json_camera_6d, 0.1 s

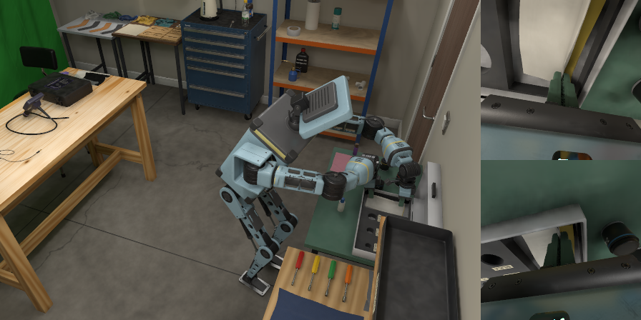R 649 174 1899, 24 80 55, 35 -60 72, 2. L 778 210 1857, 7 79 61, 36 -59 72, 3. Base. Camera 2192, 0 -77 -63
{"right": {"position": [0.649, 0.174, 1.899], "rotation": [-0.907, -0.019, 0.422, 0.349, -0.595, 0.724], "gripper": 0.002}, "left": {"position": [0.778, 0.210, 1.857], "rotation": [-0.931, -0.170, 0.323, 0.358, -0.593, 0.721], "gripper": 0.003}, "base": [0.000, 0.000, 0.000]}

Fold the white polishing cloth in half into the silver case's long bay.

{"right": {"position": [0.649, 0.173, 1.898], "rotation": [-0.907, -0.018, 0.422, 0.349, -0.595, 0.724], "gripper": 0.022}, "left": {"position": [0.778, 0.209, 1.856], "rotation": [-0.931, -0.170, 0.323, 0.358, -0.593, 0.721], "gripper": 0.022}, "base": [0.000, 0.000, 0.000]}
